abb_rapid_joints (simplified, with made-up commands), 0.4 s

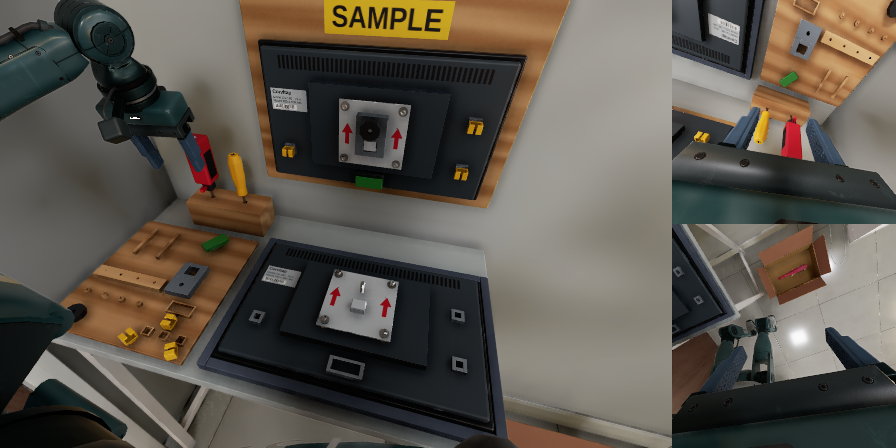R joints 107 78 -74 126 -67 114 -127, 305 -325 317, 0 0 -100, 0 -100 0, 110. L joints 79 84 -62 102 84 -94 34, 431 476 253, 24 6 -97, -28 96 -1, 65. Torso joints 394. Base. Head 24 41. Camera 106 34 530, 69 31 -66, 41 -91 0
T_ROB_R: MoveAbsJ [106.5,78.5,-73.8,125.7,-67.0,113.9,-127.3], v10, fine, tool0;
T_ROB_R: g_MoveTo 110.0;
T_ROB_L: MoveAbsJ [78.6,83.7,-62.0,102.3,84.4,-94.3,33.7], v10, fine, tool0;
T_ROB_L: g_MoveTo 65.4;
Set_torso [394.1];
Set_base [0.0,0.0,0.0];
Set_head [24.0,41.2];

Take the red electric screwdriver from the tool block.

T_ROB_R: MoveAbsJ [105.7,78.4,-72.8,125.8,-67.0,114.1,-127.2], v10, fine, tool0;
T_ROB_L: MoveAbsJ [84.2,72.5,-65.0,74.2,79.6,-88.9,9.8], v300, fine, tool0;
